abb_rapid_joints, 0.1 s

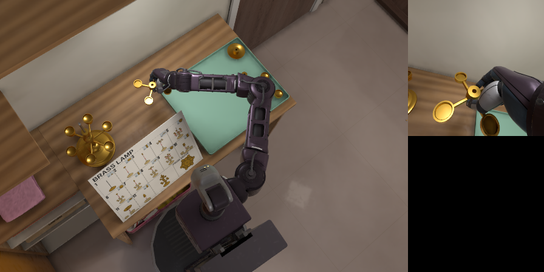R joints 85 49 -89 103 57 -54 83, 579 -111 262, 7 42 -91, 99 -16 0, 12, tips 12 22 104, 12 55 105, 6 38 53, -9 35 47, -18 35 43. Torso joints 679. Base. Camera -34 166 1688, 23 -22 -95, -55 -83 6
MoveAbsJ [85.0,48.6,-89.2,103.2,56.9,-53.6,82.6], vmax, fine, tool0;
g_MoveTo 11.8;
Set_thumb [12.3,22.1,104.2];
Set_index [12.5,55.1,105.1];
Set_middle [5.7,38.0,52.8];
Set_ring [-8.8,35.0,46.9];
Set_little [-18.4,35.2,42.9];
Set_torso [679.0];
Set_base [0.0,0.0,0.0];

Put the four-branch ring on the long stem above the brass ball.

MoveAbsJ [88.0,43.9,-88.7,100.3,65.5,-52.2,72.6], vmax, fine, tool0;
g_MoveTo 0.0;
Set_thumb [15.7,47.7,94.7];
Set_index [17.1,29.7,94.1];
Set_middle [5.7,38.0,52.7];
Set_ring [-9.0,35.2,46.7];
Set_little [-18.1,35.2,42.8];
Set_base [0.1,-0.1,0.0];
